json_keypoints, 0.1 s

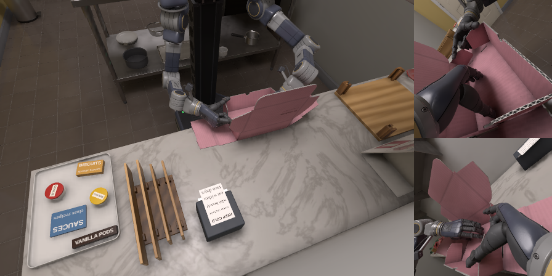R 533 -99 896, 8 99 -6, 99 -9 -6, 84, tips 18 -26 117, 22 104 125, 5 41 64, -9 38 59, -21 38 54. L 558 45 835, 15 -2 -99, 2 100 -1, 92, tips 13 7 124, 20 -100 126, 4 -100 125, -13 -100 122, -28 -100 105. Base. Camera 1029 -406 1567, -52 20 -83, 33 94 3
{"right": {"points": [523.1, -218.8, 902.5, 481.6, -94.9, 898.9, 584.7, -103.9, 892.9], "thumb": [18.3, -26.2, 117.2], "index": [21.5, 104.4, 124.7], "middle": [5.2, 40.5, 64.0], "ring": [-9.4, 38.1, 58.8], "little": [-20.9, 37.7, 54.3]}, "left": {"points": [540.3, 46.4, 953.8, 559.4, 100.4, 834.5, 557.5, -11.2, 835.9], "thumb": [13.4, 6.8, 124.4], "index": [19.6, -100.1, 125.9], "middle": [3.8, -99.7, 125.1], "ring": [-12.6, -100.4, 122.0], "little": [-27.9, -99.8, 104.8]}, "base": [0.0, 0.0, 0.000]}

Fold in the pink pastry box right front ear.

{"right": {"points": [525.1, -219.0, 900.2, 482.1, -95.0, 896.8, 588.0, -104.2, 890.3], "thumb": [15.9, -27.9, 116.7], "index": [14.5, 110.4, 121.7], "middle": [5.2, 40.1, 64.0], "ring": [-9.5, 38.1, 58.9], "little": [-20.4, 37.5, 54.6]}, "left": {"points": [542.2, 46.0, 937.8, 559.6, 94.4, 819.1, 557.7, -2.1, 818.7], "thumb": [15.4, -1.1, 126.2], "index": [20.6, -98.6, 126.1], "middle": [4.5, -97.9, 125.7], "ring": [-12.5, -99.9, 121.9], "little": [-27.7, -99.8, 104.7]}, "base": [0.1, 0.1, 0.000]}
